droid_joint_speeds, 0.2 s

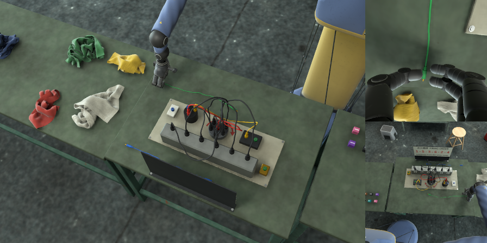R joints 56 77 -83 79 -59 -10 85, 611 -830 889, 6 -12 -99, 99 10 4, 15, tips 0 -19 159, 15 18 160, -15 18 160. Torso joints 934. Base. Camera 1499 12 2623, -36 -31 -88, -50 86 -9

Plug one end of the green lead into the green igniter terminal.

[-0.01, -0.03, -0.01, -0.04, 0.02, 0.00, -0.02, 0.90, 0.000, 0.000, 0.000, 0.000, 0.000, 0.000, 0.000, 0.000, 0.000, -0.001, 0.001, 0.000, 0.00]
